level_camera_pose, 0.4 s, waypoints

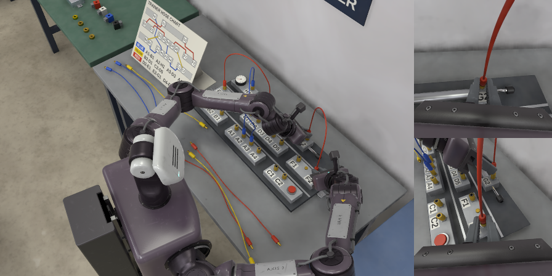R 331 1246 768, -19 69 70, 96 -2 28, 12. L 317 1246 932, 66 68 32, 44 -1 -90, 12. Base. Camera 1333, -3 80 59, 100 4 0
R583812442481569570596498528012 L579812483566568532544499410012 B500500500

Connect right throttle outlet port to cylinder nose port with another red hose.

R582819441481572567596500528000 L579819482562573530543500410000
